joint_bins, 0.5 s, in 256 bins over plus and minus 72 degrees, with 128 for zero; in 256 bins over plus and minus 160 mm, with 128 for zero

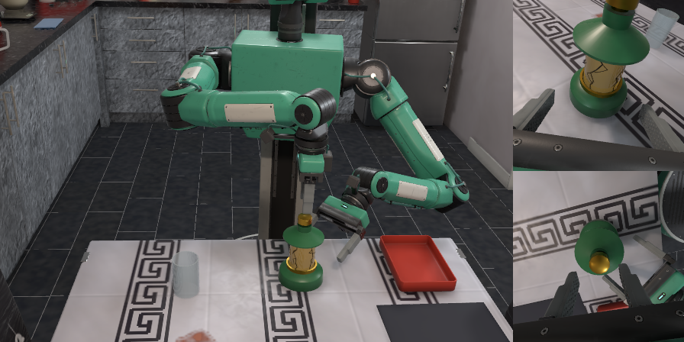R joints 93 -2 -76 61 -95 103 -34, 657 94 205, 0 0 -100, -99 -12 0, 52. L joints 25 39 -34 121 -143 54 14, 604 135 59, 70 -52 -49, -60 -80 0, 110. Torso joints 509. Base. Camera 1687 105 779, -89 -10 -44, -13 99 2

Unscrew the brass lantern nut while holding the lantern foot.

126 128 128 130 126 127 226 120 133 117 122 113 123 124 124 255 128 128 128 128
